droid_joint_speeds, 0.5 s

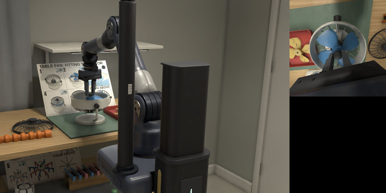R joints -3 46 59 0 75 -11, 618 32 997, 0 0 -100, -25 97 0, 27. Torso joints 508. Base. Camera -1063 634 1416, 85 -46 -24, -47 -88 3

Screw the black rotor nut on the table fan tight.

[0.00, 0.01, -0.02, 0.01, 0.01, 2.02, 1.00, 0.000, 0.000, 0.000, 0.000]
